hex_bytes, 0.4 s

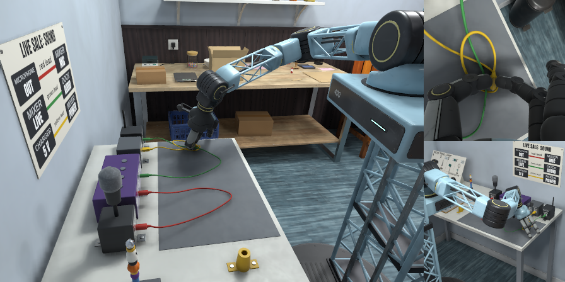R -56 548 987, -24 94 23, 38 -13 92, 4, tips 0 -16 159, 30 101 174, 0 11 161, -30 99 175. Base. Camera 572, 1 48 88, 100 -3 0

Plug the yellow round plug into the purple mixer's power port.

8E98267168649156DDFFF800800800800800800800800800800800800800800800
